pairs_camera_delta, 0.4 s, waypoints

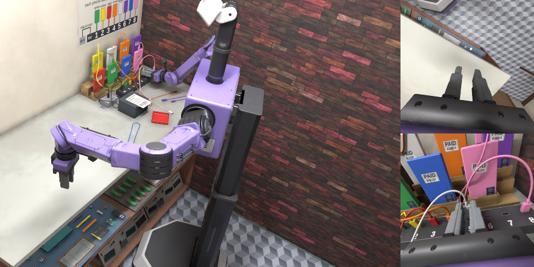R -325 -361 2299, -88 -24 41, 48 -46 75, 15. L -459 166 1350, -18 78 59, -17 57 -80, 24. Base. Camera 1215, 18 -78 -59

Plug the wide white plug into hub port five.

R: position x=-3 y=+7 z=+5 rotation rx=+0.6 ry=-0.3 rz=-0.3 grip=-14 | L: position x=+0 y=+0 z=+0 | base forward=+0 left=+0 turn_left=+0.0
